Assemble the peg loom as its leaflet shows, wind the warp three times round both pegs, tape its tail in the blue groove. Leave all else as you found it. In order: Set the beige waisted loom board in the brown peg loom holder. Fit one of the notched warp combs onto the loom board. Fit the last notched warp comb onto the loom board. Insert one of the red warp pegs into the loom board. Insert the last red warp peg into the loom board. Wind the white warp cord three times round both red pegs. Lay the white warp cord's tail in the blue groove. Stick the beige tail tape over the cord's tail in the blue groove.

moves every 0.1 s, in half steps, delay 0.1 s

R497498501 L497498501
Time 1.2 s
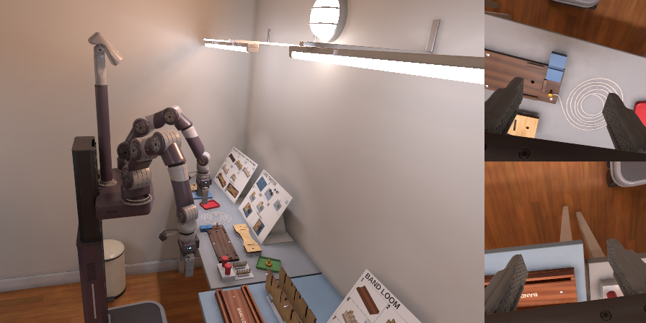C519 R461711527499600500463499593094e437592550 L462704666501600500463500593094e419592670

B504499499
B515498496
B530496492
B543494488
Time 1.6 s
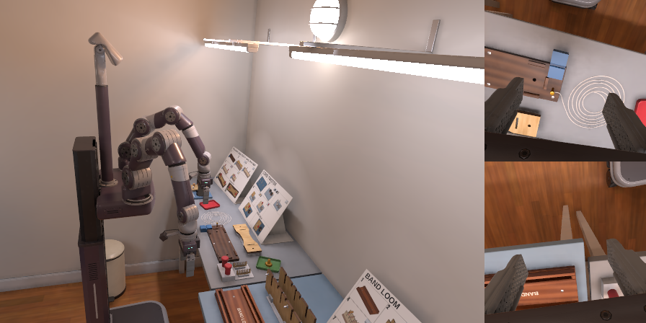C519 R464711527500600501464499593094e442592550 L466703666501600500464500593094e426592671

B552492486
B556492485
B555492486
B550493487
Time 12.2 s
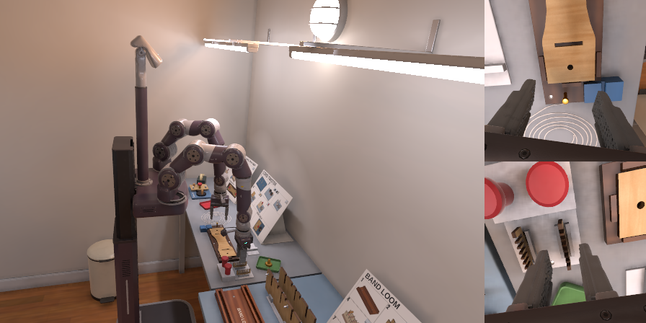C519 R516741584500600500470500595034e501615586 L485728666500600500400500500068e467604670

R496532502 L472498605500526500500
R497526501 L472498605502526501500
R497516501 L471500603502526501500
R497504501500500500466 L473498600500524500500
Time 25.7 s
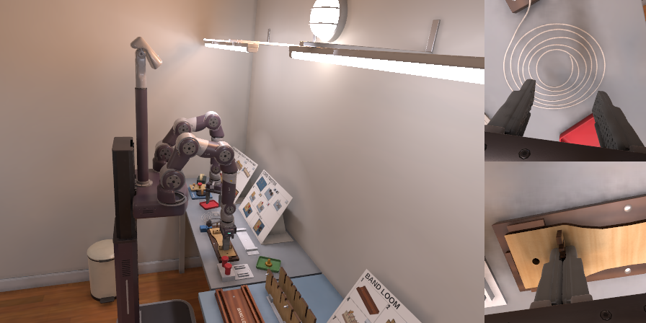C519 R497744612500600500470500595005e488618610 L476728702501600500405500530068e467602700

hold
hold
R500500500
hold
hold
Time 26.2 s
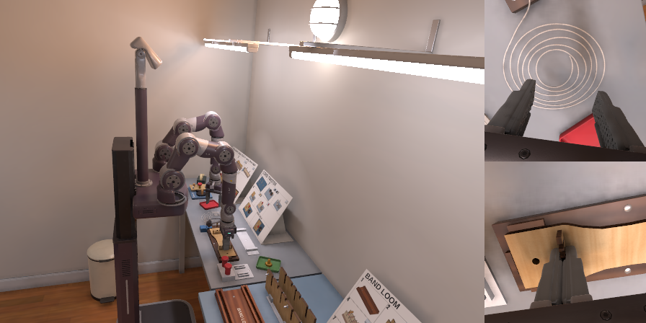C519 R497744612500600500470500595005e488618610 L476728702500600500405500530068e467602700

hold
R498498499
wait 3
R497498501500500500519
hold
hold
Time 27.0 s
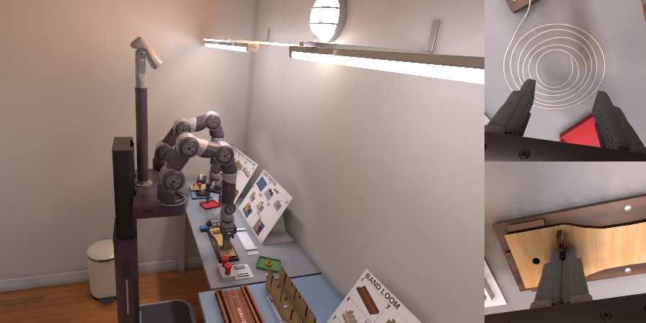C519 R497744612500600500470500595024e487618610 L476728702500600500405500530068e467602700

hold
R498494499
R498474499e485478494
R498452496501502498532e470458487
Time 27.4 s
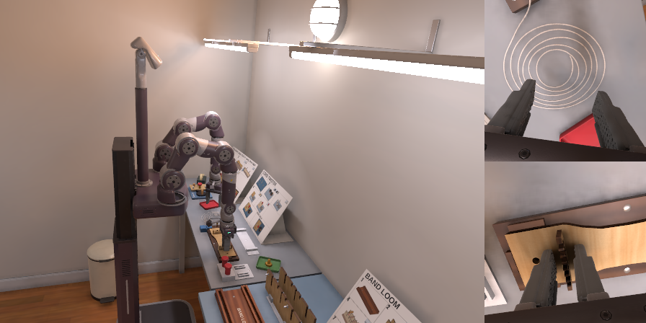C519 R497743612500600500470500595024e487617610 L476728702500600500405500530068e467602700

R499432484
R498428464500500500500
R500448432
R499470402
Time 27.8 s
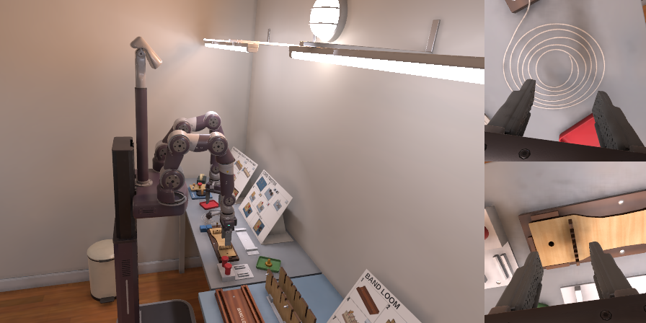C519 R497729605501600500470500595056e480604602 L476728702500600500405500530068e467602700

R499484388
R501490389
R498492404
R496494427
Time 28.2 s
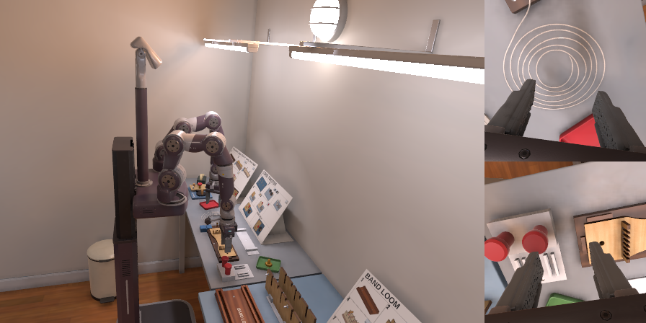C519 R498727586501600501470499596056e479602589 L476728702500600500405500530068e467602700

R497496459
hold
hold
hold
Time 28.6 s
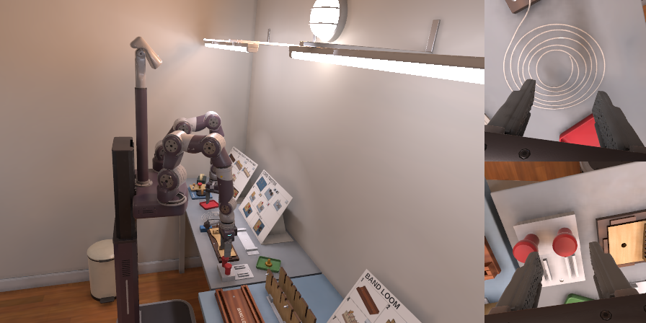C519 R497726579500600501470499596056e478602583 L476728702500600500405500530068e467602700

R497514501
R498530499
R498538499
R498536499
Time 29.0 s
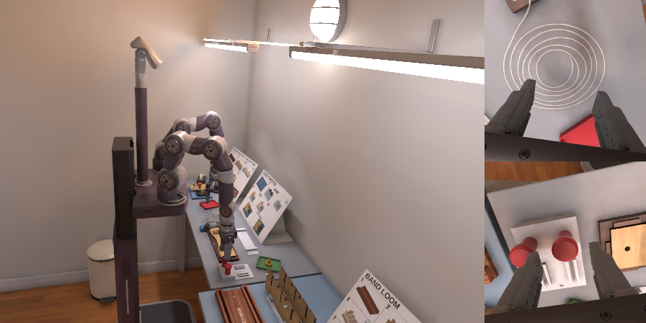C519 R497732579500600500470500596056e481606582 L476728702500600500405500530068e467602700

R497532501
R497528501498500499500
R497516501
hold
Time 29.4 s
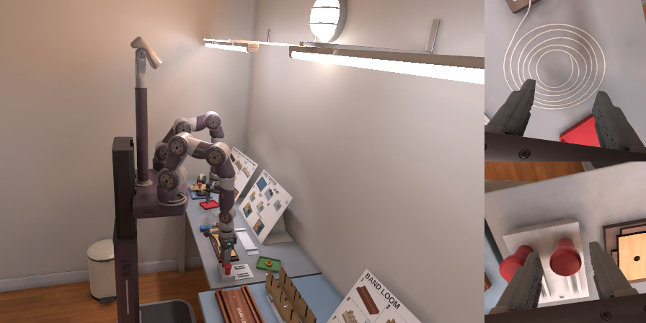C519 R497737579500600500470500596056e484611582 L476728702500600500405500530068e467602700

hold
R497498501
R497498501500500500460
R497498501500500500460
R497498501500500500460
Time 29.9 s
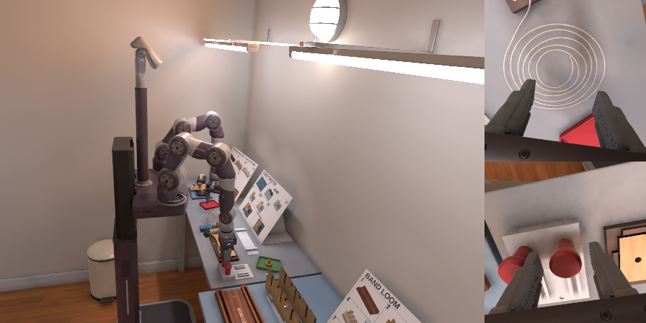C519 R497737579500600500470500595033e484611582 L476728702500600500405500530068e467602700

R497498501500500500467
hold
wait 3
R500478500
R499454502
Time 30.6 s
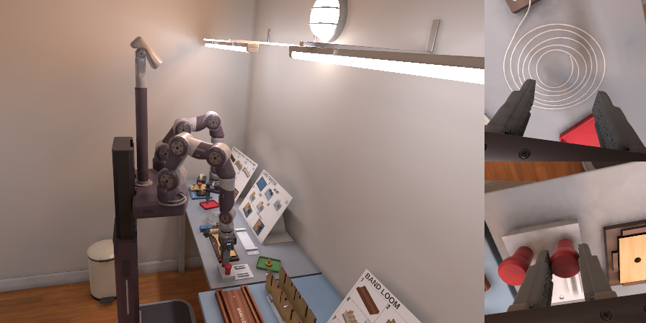C519 R497736579500600500470500595033e483610582 L476728702500600500405500530068e467602700

R495438507
R493436517
R490452546
R486476573
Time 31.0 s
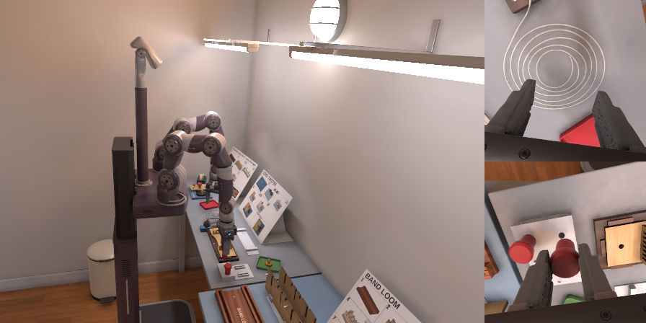C519 R496724583501600499470501596033e477600586 L476728702500600500405500530068e467602700

R482492594e487494561
R481498603
R478500606
R477502605
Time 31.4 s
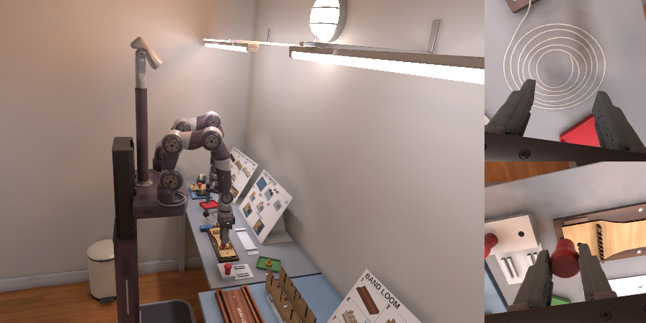C519 R493723603500600499470502596033e475598601 L476728702500600500405500530068e467602700

R476504607
R477502608
R478502606
R477502605
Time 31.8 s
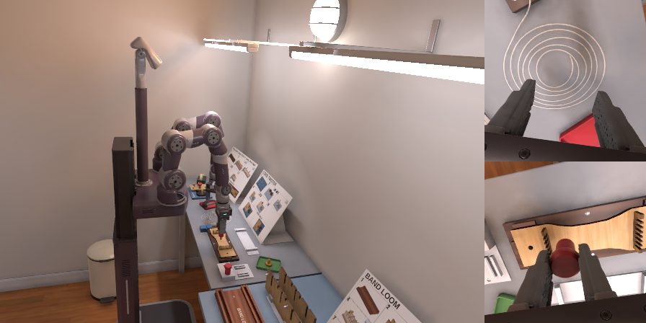C519 R489724624500600498470502595033e471600615 L476728702500600500405500530068e467602699

R477502605504500501500
R478502603
R479500602
R478502596
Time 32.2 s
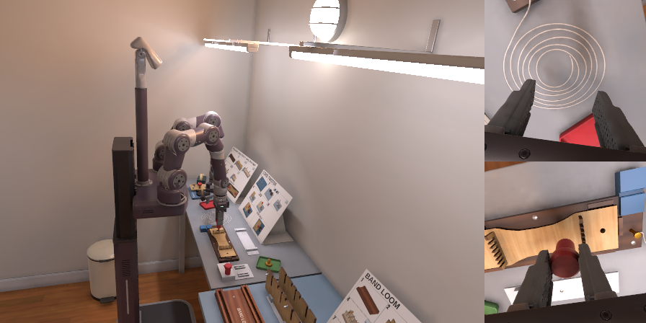C519 R485724646501600499471501596033e467602628 L476728702500600500405500530068e467602700

R482508572
R490514544
R495510521
hold
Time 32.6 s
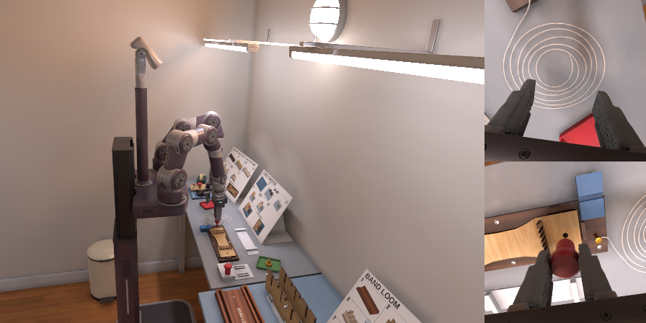C519 R483727657500600500471501596033e466605635 L476728702500600500405500530068e467602700

hold
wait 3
R499500497
hold
hold
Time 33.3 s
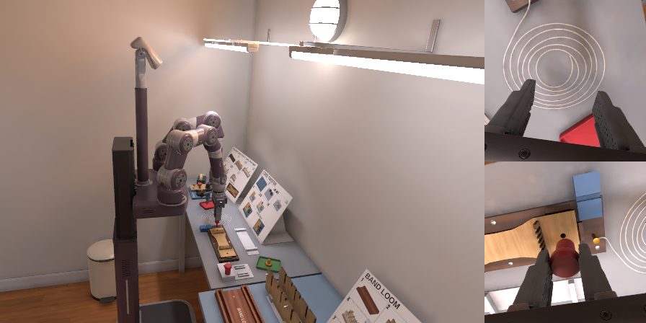C519 R483727657500600500470500596033e466605635 L476728702500600500405500530068e467602700

hold
R499510497
R501520496
R502524494
R501522496
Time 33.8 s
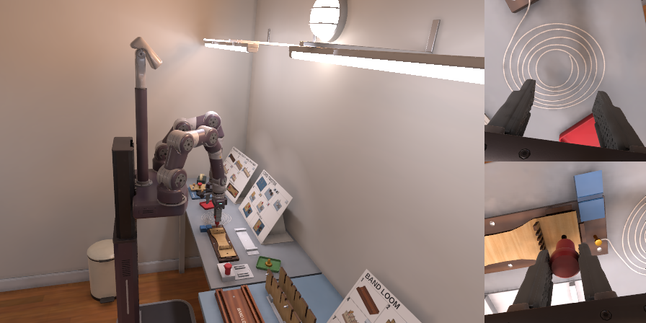C519 R483730656500600500470500596033e467608636 L476728702500600500405500530068e467602700

R499518497
R497516498
R498508499
hold
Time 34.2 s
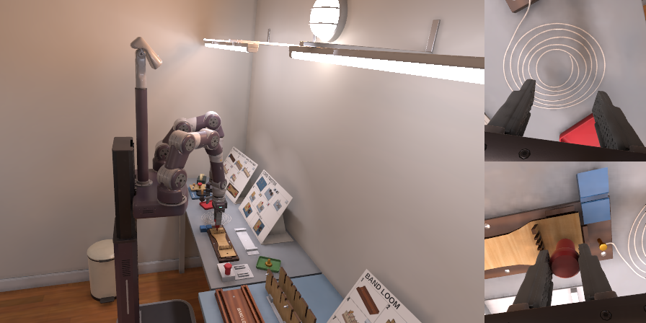C519 R483734656500600500470500596033e468611637 L476728702500600500405500530068e467602700

hold
hold
R499510497
R498520499
